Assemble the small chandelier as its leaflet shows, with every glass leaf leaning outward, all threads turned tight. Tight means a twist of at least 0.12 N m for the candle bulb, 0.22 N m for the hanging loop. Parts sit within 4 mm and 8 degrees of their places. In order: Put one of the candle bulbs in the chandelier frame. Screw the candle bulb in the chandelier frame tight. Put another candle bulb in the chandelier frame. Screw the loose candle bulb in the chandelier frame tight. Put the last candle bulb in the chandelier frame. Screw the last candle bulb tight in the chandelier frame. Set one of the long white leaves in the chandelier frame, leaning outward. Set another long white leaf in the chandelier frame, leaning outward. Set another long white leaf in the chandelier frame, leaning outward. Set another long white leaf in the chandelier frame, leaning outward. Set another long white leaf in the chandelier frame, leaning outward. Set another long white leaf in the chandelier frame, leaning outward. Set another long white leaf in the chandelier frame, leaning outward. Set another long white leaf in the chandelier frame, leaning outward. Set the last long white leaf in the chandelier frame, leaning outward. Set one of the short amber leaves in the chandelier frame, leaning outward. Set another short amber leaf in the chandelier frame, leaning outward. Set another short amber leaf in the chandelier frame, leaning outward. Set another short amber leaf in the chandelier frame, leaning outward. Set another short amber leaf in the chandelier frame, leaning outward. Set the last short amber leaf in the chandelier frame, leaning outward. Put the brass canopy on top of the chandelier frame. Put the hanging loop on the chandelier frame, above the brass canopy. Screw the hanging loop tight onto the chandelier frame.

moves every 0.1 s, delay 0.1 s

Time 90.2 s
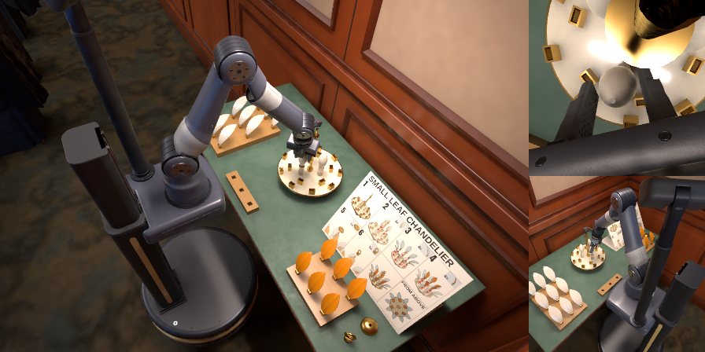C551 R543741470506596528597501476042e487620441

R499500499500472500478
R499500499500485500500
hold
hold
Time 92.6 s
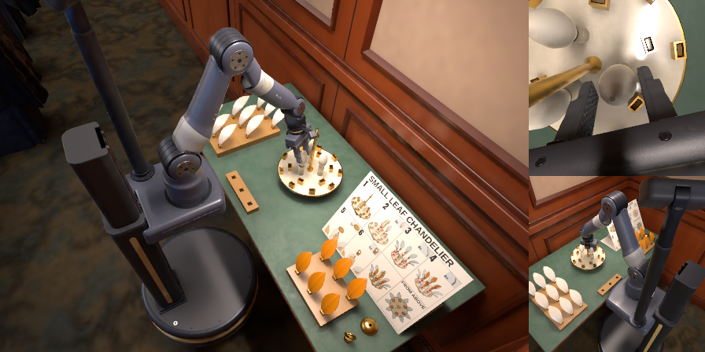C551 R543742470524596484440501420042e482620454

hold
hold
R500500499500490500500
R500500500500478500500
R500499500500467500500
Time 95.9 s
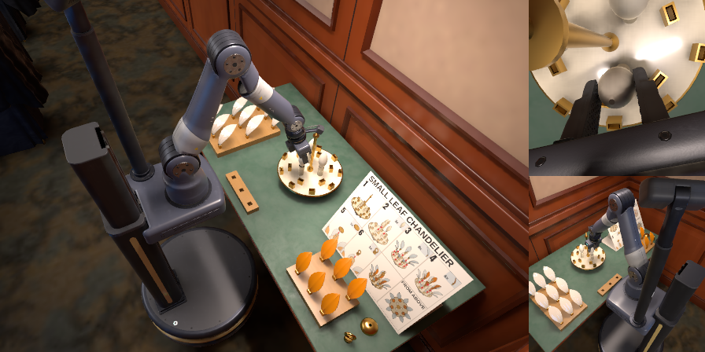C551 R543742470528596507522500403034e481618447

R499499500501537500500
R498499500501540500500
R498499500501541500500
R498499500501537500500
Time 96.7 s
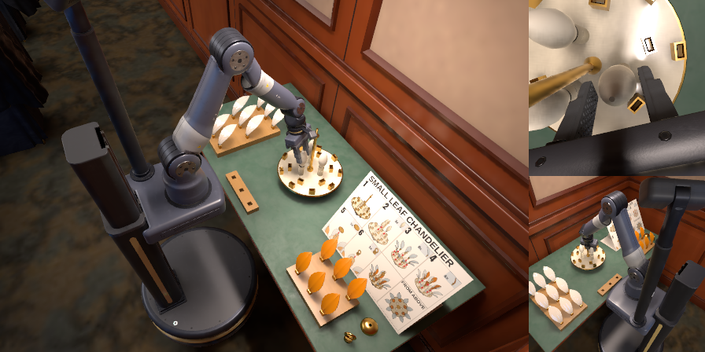C551 R543742470524596484440501420043e482620454

R500500499500499500500
R500500499500490500500
R500499500500480500500
R499499500500469500500
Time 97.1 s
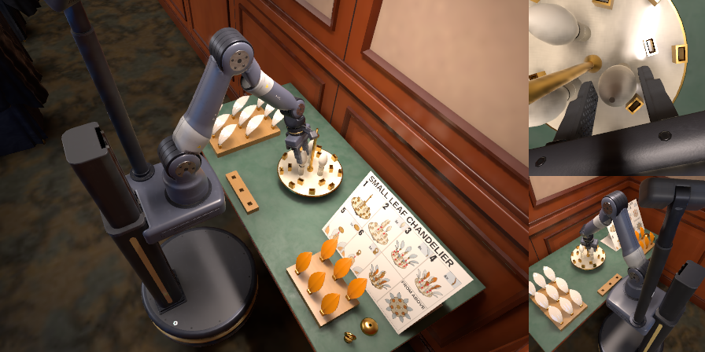C551 R543742470526596487453501412043e482620453

R499499500500461500500
R500499499500459500500
R500499499500461500500
R500500500500463500500
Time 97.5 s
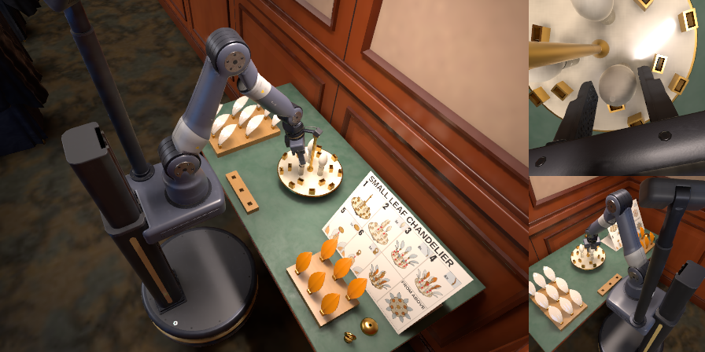C551 R543742470529596504510501400043e481618448

R500500500500465500500
R499500500500464500500
R499499500500463500500
R499499500500460500500
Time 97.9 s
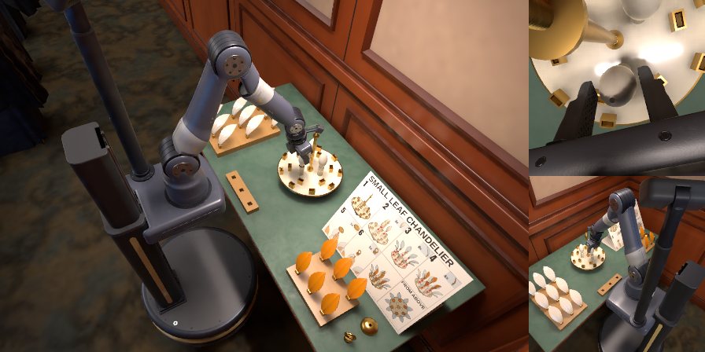C551 R543742470523596518560501420043e482618444

R499500500500457500500
R499500500500454500500
R499500500500453500500
R499500499500459500500
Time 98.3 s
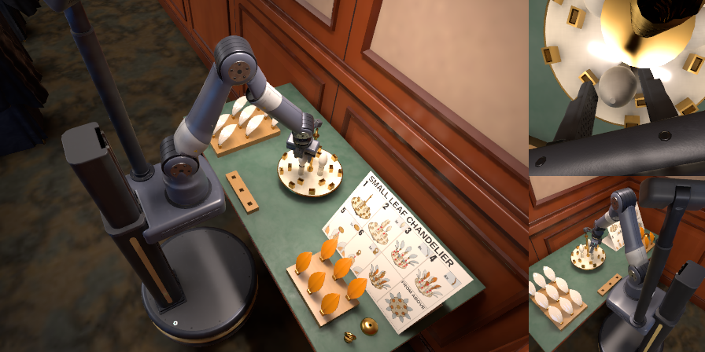C551 R543742470507596528597501474043e487620441

R499499499500470500478
R499499499500484500500
hold
R499500500
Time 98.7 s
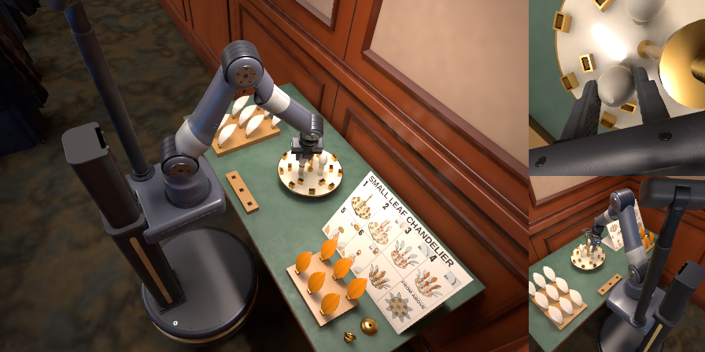C551 R543742470499596529600501503034e490622441

R499500500500501500500
R499500500500509500500
R500500500500520500500
R500500500500533500500
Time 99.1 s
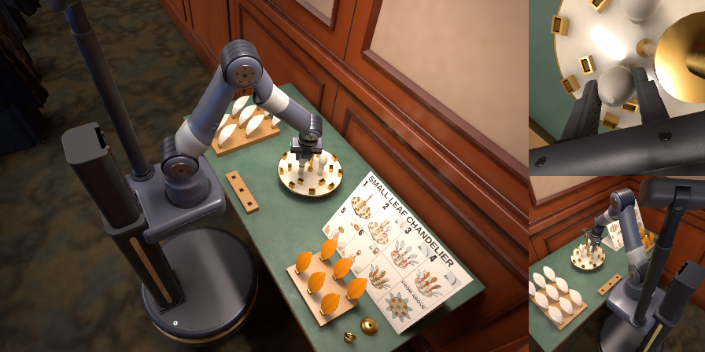C551 R543742470503596529599501488034e489621441

R500500500500543500500
R500500500500545500500
R500500500500543500500
R500500500500540500500
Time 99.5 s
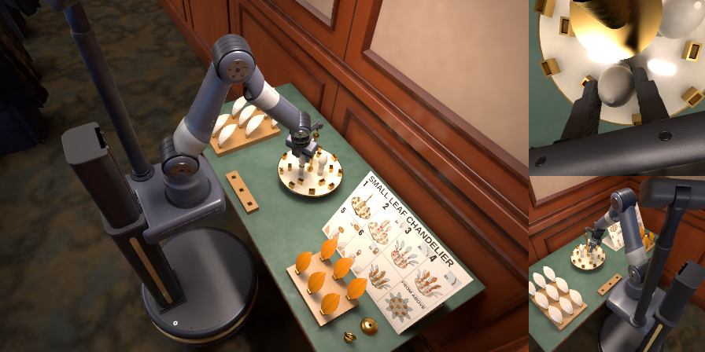C551 R543742470520596521571501430034e483618443

R500500500501538500500
R499500500501535500500
R499500500501534500500
R499500500501536500500
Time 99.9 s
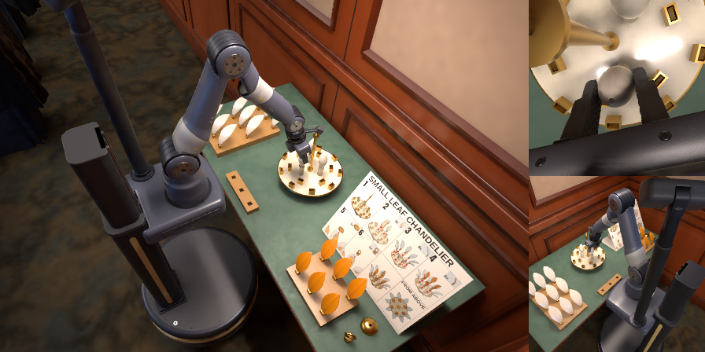C551 R543742470528596507524501403034e481618447

R499500500501537500500
R499500500501539500500
R499500500501542500500
R499500500501538500500
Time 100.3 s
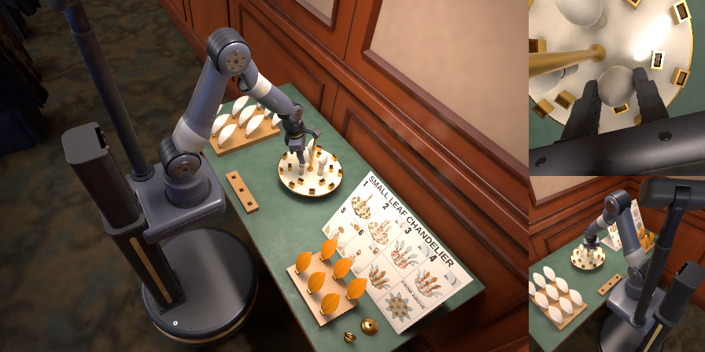C551 R543742470528596491466501406034e481619452

R499500500501530500510
R499500500501517500509
R500499500501506500500
R500499499
